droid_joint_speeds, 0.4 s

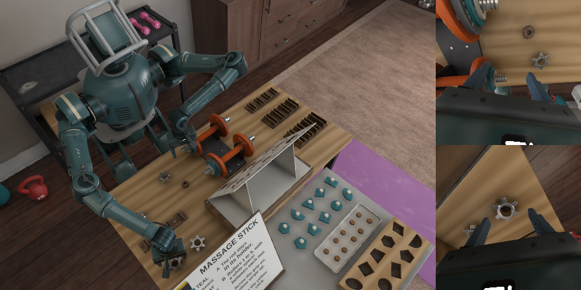R joints 87 23 -105 45 -80 78 -133, 617 -245 53, -3 0 -100, -43 -90 1, 80. L joints 108 26 -109 125 98 -72 76, 319 63 133, -1 0 -100, -31 -95 0, 80. Torso joints 352. Base. Camera 1025 -350 1216, -46 39 -79, 67 74 -3

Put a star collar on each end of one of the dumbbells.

[-0.01, -0.03, 0.00, -0.05, 0.00, 0.01, -0.03, 0.27, -0.26, -0.80, -0.11, -0.39, -0.23, 0.23, 1.44, 0.28, 0.000, 0.000, 0.000, 0.000]
